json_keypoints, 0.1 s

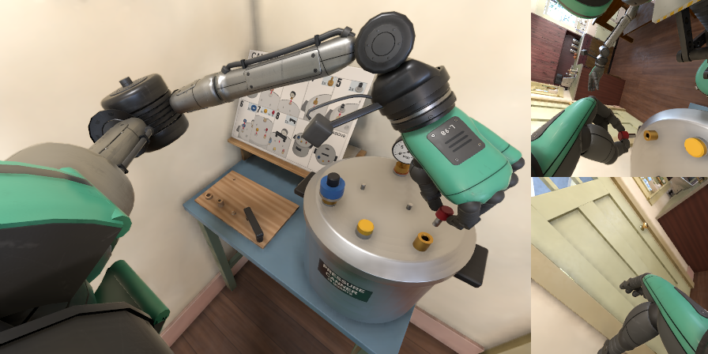R 365 -452 282, 96 22 -17, 23 -97 6, 96, tips 15 -12 123, 21 106 124, 4 106 125, -13 107 122, -28 104 102. L 403 -1 352, 37 -21 -91, 51 86 1, 3, tips 16 -34 124, 16 -60 125, 7 -45 62, -10 -43 56, -22 -42 51. Base. Head 38 38. Camera 119 53 608, 55 48 -68, 61 -79 -7
{"right": {"points": [249.6, -478.0, 301.8, 351.7, -395.6, 278.4, 378.4, -508.2, 285.5], "thumb": [14.9, -12.0, 123.1], "index": [21.1, 105.6, 124.2], "middle": [3.9, 106.3, 125.3], "ring": [-12.5, 106.7, 121.6], "little": [-28.1, 104.4, 102.2]}, "left": {"points": [358.7, 25.1, 460.2, 408.5, 9.3, 351.6, 396.7, -10.5, 351.5], "thumb": [15.7, -34.2, 124.2], "index": [16.3, -59.9, 125.3], "middle": [6.7, -44.6, 62.4], "ring": [-10.0, -43.1, 55.8], "little": [-21.8, -41.9, 50.9]}, "base": [0.0, 0.0, 0.000], "head": [0.659, 0.661]}

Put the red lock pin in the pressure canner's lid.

{"right": {"points": [249.4, -477.9, 301.9, 351.5, -395.5, 278.5, 378.2, -508.1, 285.7]}, "left": {"points": [358.9, 24.9, 439.8, 407.7, 7.1, 331.1, 396.9, -10.3, 331.0], "thumb": [17.2, -45.1, 121.1], "index": [17.6, -49.9, 122.1], "middle": [6.7, -44.1, 63.1], "ring": [-10.1, -43.4, 55.7], "little": [-21.1, -41.0, 51.5]}, "base": [0.1, 0.0, 0.000]}
